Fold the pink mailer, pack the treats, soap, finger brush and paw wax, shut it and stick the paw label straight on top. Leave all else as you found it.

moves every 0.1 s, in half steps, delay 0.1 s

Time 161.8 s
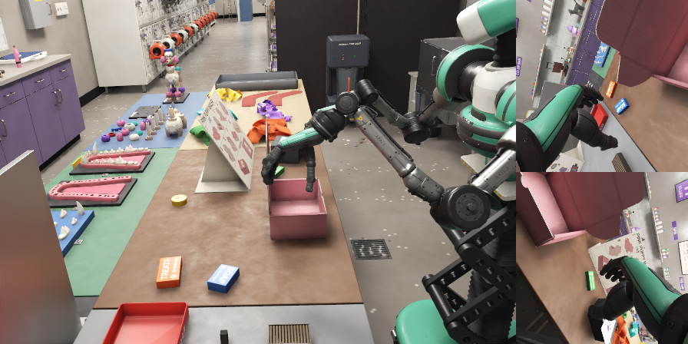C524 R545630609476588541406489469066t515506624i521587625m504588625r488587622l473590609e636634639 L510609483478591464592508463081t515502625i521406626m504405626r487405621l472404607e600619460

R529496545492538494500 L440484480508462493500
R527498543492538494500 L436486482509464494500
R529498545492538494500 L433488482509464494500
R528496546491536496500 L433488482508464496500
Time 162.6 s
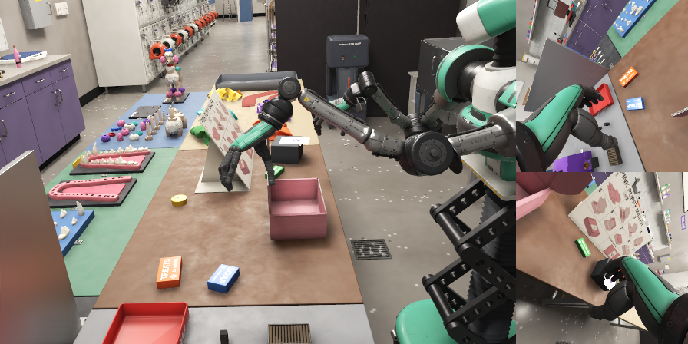C524 R556629625501594535402494518066t515506624i521587625m504588625r488587622l473590609e638636638 L488605476504596471599499511081t515502625i521406626m504405626r487405621l472404607e585594476

hold
R500498500500500500500 L500500500500500500500
hold
hold
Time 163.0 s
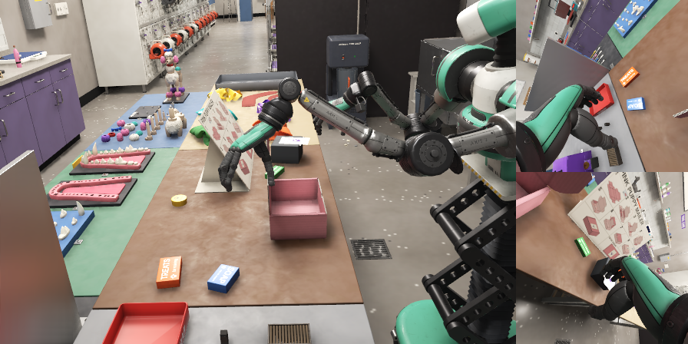C524 R557629625501593536402494519066t515506624i521587625m504588625r488587622l473590609e637635638 L487605476504596471599500512081t515502625i521406626m504405626r487405621l472404607e585594476

hold
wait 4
B501500500
R502498501 B505500500
B511500499
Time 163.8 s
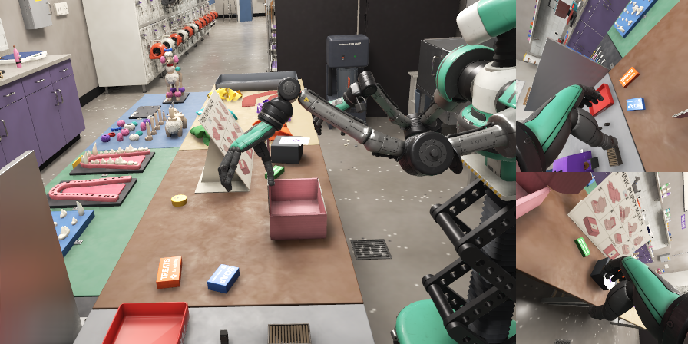C524 R556629625501593536402494519066t515506624i521587625m504588625r488587622l473590609e637635638 L487605476503596471599500512081t515502625i521406626m504405626r487405621l472404607e585594476

B518500499
B524500499
B529501499
B533501498
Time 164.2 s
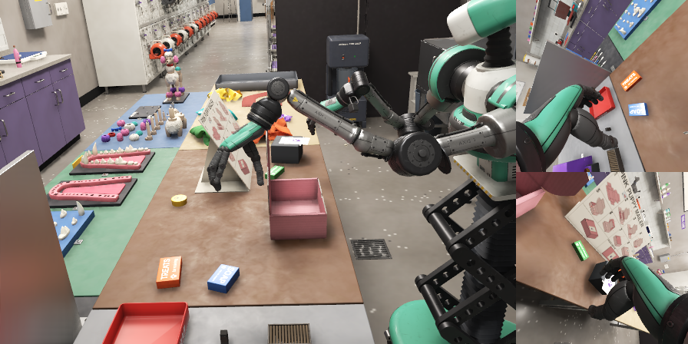C524 R549628626501593536402494519066t515506624i521587625m504588625r488587622l473590609e631635638 L480605477503596471599500511081t515502625i521406626m504405626r487405621l472404607e578594476

B536501498
B538500498
B540500498
B541500498
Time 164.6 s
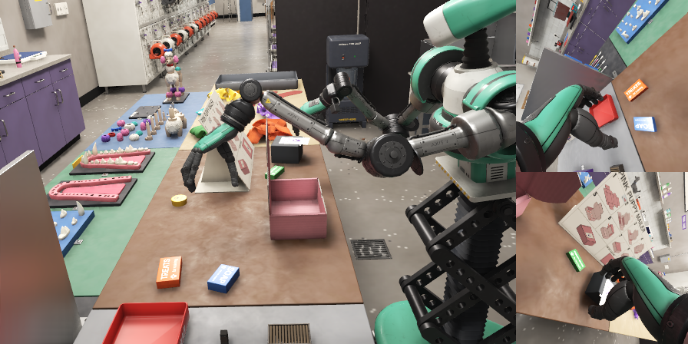C524 R535628627502593536402494520066t515506624i521587625m504588625r488587622l473590609e618635638 L465605477503596471599500511081t515502625i521406626m504405626r487405621l472404607e564594477

B541501498
B539501498
L501498498 B537500498
B534500498
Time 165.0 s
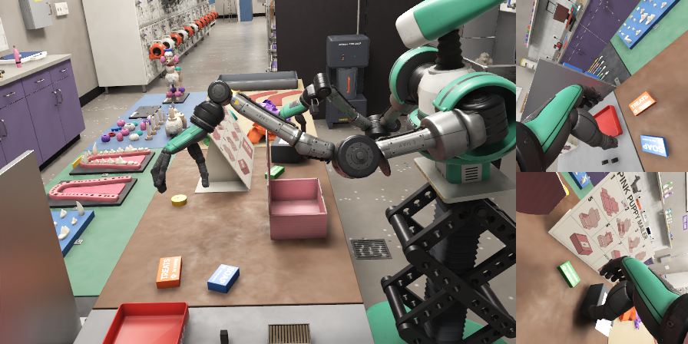C524 R519629627502593536402494520066t515506624i521587625m504588625r488587622l473590609e602635639 L448605479503596471599500510081t515502625i521406626m504405626r487405621l472404607e547594477

R502500501 B530500498
B525501499
B520500499
B514500499
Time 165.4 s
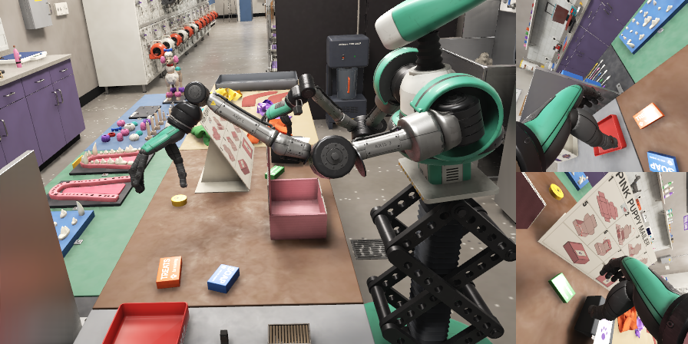C524 R507629628502593535402494521066t515506624i521587625m504588625r488587622l473590609e590635639 L436605480503596471600500510081t515502625i521406626m504405626r487405621l472404607e534594478

B508500499
hold
hold
hold
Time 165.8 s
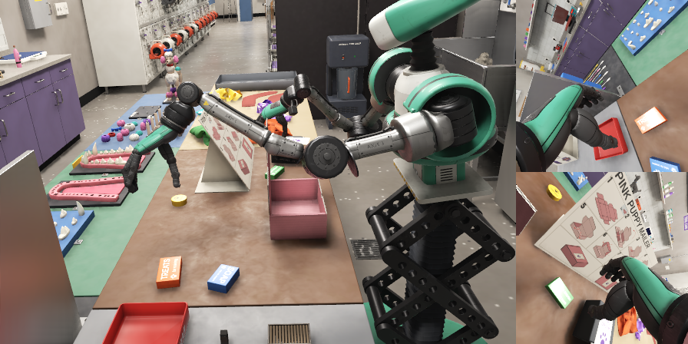C524 R505629629502593535402494521066t515506624i521587625m504588625r488587622l473590609e586635639 L433605480503596471600500510081t515502625i521406626m504405626r487405621l472404607e530594479

hold
hold
L500538500
L503576500
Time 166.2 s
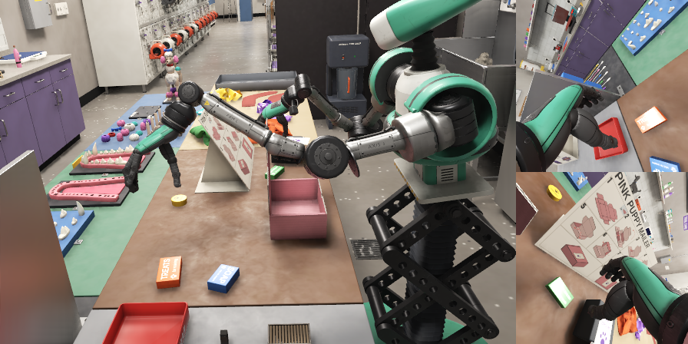C524 R505629629502593536402494521066t515506624i521587625m504588625r488587622l473590609e586635639 L433605480503596471600500510081t515502625i521406626m504405626r487405621l472404607e530594478

L506602499
L503600500
L503600500
L503600500
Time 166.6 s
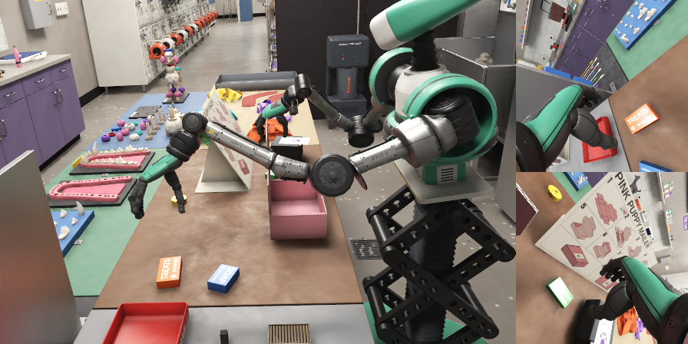C524 R505629628502593536402494521066t515506624i521587625m504588625r488587622l473590609e586635639 L433624480503596471600500510081t515502625i521406626m504405626r487405621l472404607e533604477

L504600501
L504594501
L502560501
L500522500
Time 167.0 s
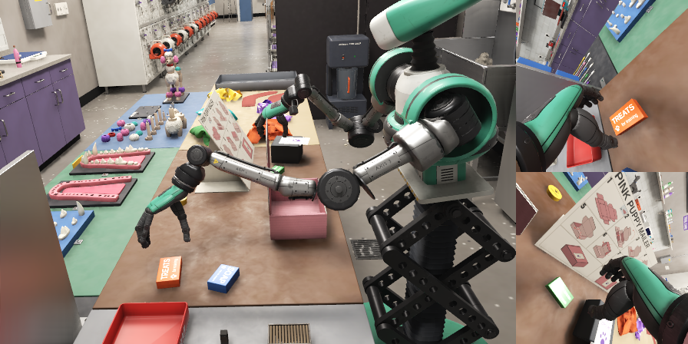C524 R505629629502593536402494521066t515506624i521587625m504588625r488587622l473590609e586635639 L434644480503596471600500510081t515502625i521406626m504405626r487405621l472404607e537613477

hold
hold
hold
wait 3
L498520499
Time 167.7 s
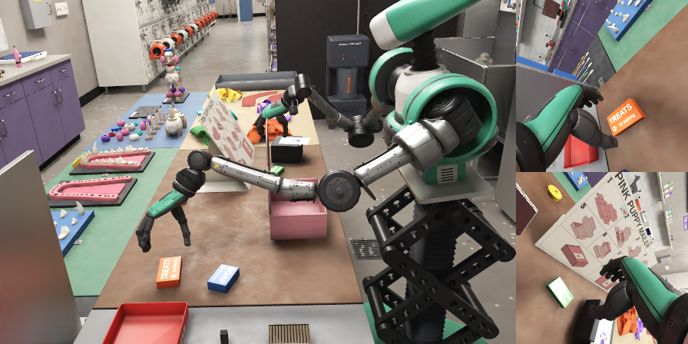C524 R505629629502593536402494521066t515506624i521587625m504588625r488587622l473590609e586635639 L434645480503596471600500510081t515502625i521406626m504405626r487405621l472404607e538614477

L495546496
L497564498
L497562498500502500500
L500562500
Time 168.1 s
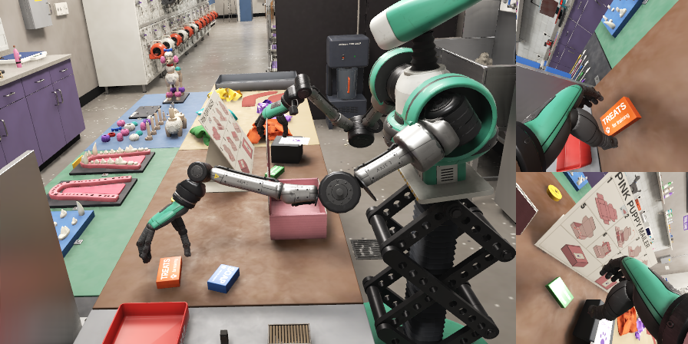C524 R505629629502593536402494521066t515506624i521587625m504588625r488587622l473590609e586635639 L433654480503596471600500510081t515502625i521406626m504405626r487405621l472404607e538615478

L500558500
L502536501
L500512500
L500500500
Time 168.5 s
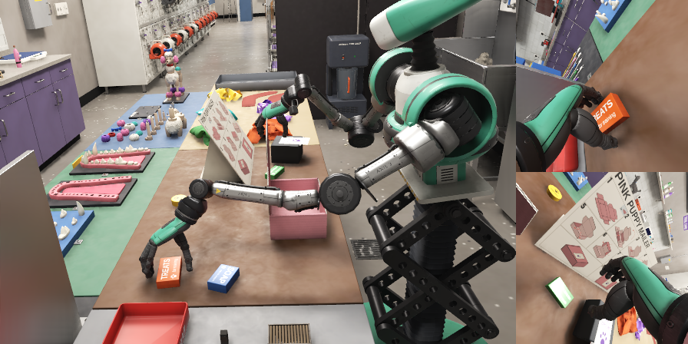C524 R505629629502593536402494521066t515506624i521587625m504588625r488587622l473590609e586635639 L433663480503596471600499509081t515502625i521406626m504405626r487405621l472404607e539617479

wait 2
Lt500496500i500504500m500505500r500506500l500505502
Lt500490500i500510500m500511500r500511500l500510503
Lt500490500i500511500m500511500r500512500l500511502
Lt500490500i500510500m500512500r500512500l500511501
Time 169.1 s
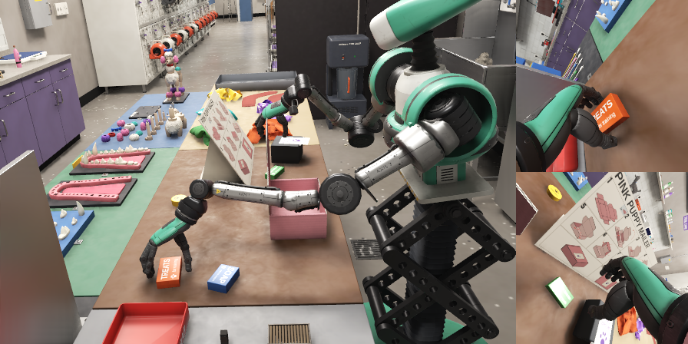C524 R505629629502593536402494521066t515506624i521587625m504588625r488587622l473590609e586635639 L433663480503596471600500509073t515498625i521410626m504410626r487410621l472409608e539617479

Lt500491500i500511500m500511500r500507500l500509500
Lt500491500i500504500m500505500r500505500l500505500
Lt500498500i500505500r500504500l500503500
Li500502499m500501499r500506500l500504500
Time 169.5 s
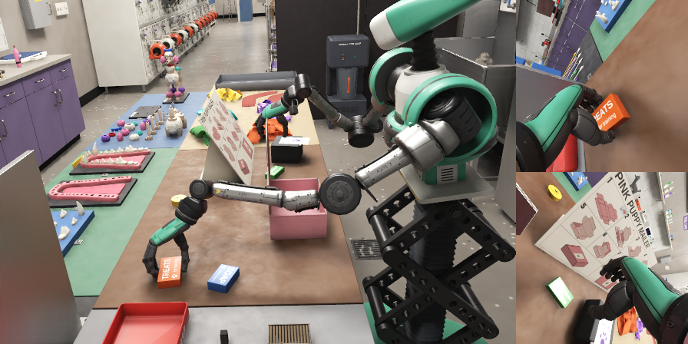C524 R505629629502593536402494521066t515506624i521587625m504588625r488587622l473590609e586635639 L433663480503596471600500509052t515488625i521421626m504421626r487422622l473421609e539617479

Lt500492499i499505499m500504499r500501500
Lt500485498i499507499m500505499r500501500
Lt500484498r501501500
Lt500483498i500509499m500507499l500502500
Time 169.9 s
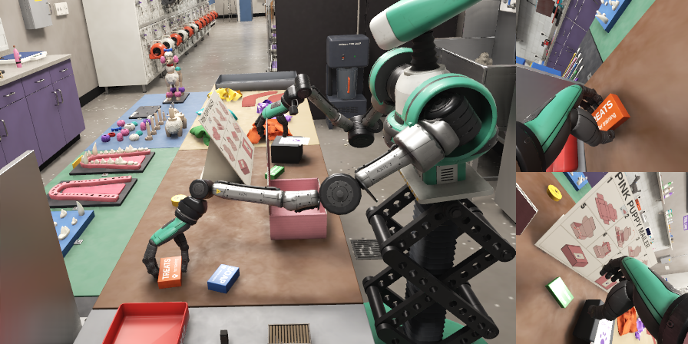C524 R505629629502593536402494521066t515506624i521587625m504588625r488587622l473590609e586635639 L433663480503596471600500509050t516487625i521422625m504422625r487423622l473425609e539617479

Li500511499l500503500
hold
Li500510499r500502499
L501492498
L506454499499502502500
L511414496496506502500
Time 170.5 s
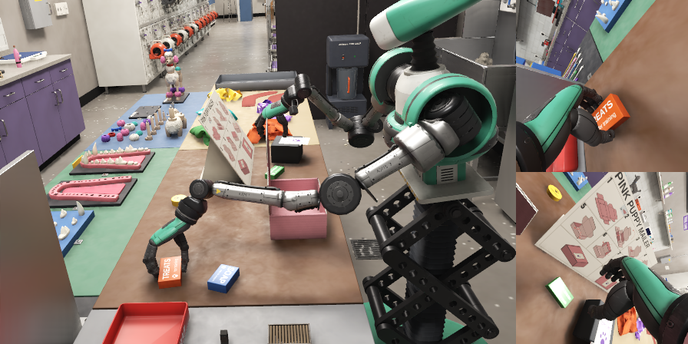C524 R505629629502593536402494521066t515506624i521587625m504588625r488587622l473590609e586635639 L433663480503596471600500509049t516487625i521423626m504423626r488423622l473428609e539617479

L527390491490514503500
L542392484488522503500e522514444
L553398480485528504500
L557400478482530504500
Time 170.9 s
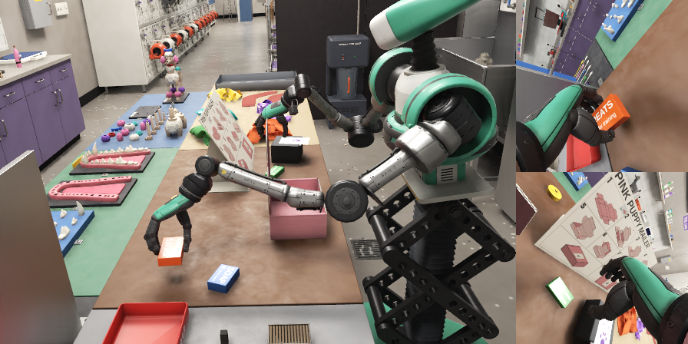C524 R505629629502593535402494521066t515506624i521587625m504588625r488587622l473590609e586635639 L438644478498594465600502500049t516487625i521423626m504423626r488423621l473428609e542619472

L560402478482532504500
L562402482483532502500
L572410492487534500500
L580416503492536497500
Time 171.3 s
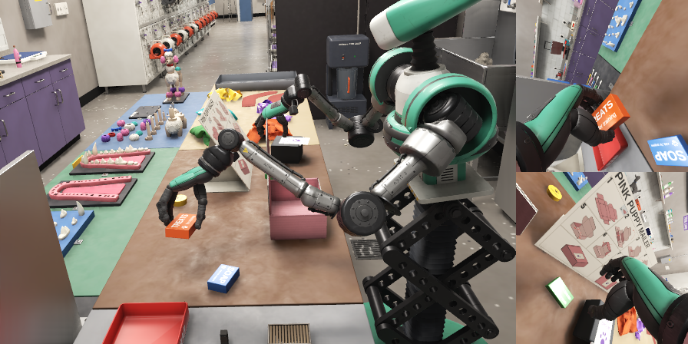C524 R505629629502593535402494521066t515506624i521587625m504588625r488587622l473590609e586635639 L447627474487589457598505481049t516487625i521423626m504423626r488423621l473428609e548621459

L589434518499536492500
L594446531504536488500
L599464545508536483500
L598472552512534481500
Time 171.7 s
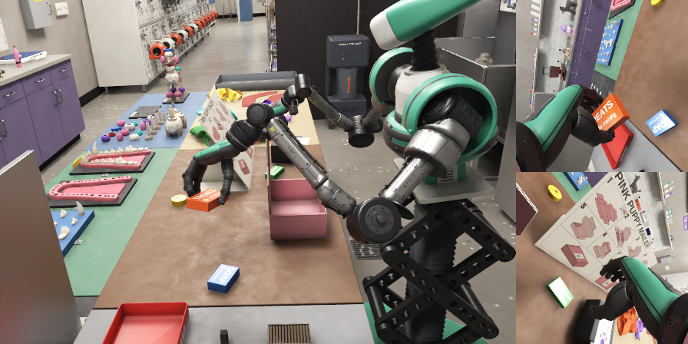C524 R505629629502593536402494521066t515506624i521587625m504588625r488587622l473590609e586635639 L466611477478588458589501455049t516487625i521423626m504423626r488423621l473428609e552621452

L598478557513534480500e506498489
L596480558514534478500e507482470
L598480557514532478500e508468456
L598480557514532478500e509460452
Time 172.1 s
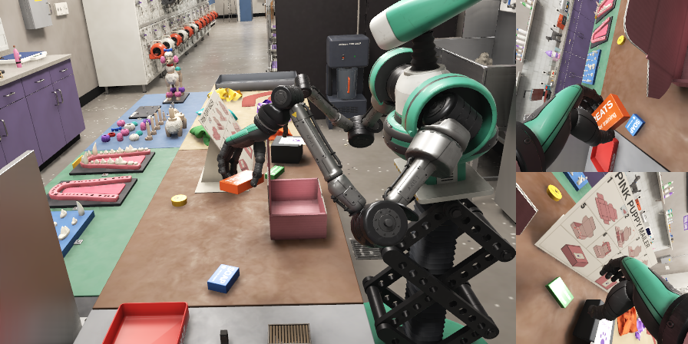C524 R505629629502593535402494521066t515506624i521587625m504588625r488587622l473590609e586635639 L485606488480593470576495435049t516487625i521423626m504423626r488423621l473428609e554620449

L599480558514532478500e509458454
L596480558516534479500e510456457
L596480558516534479500e510454460
L596482558516534479500t499483498e508452463
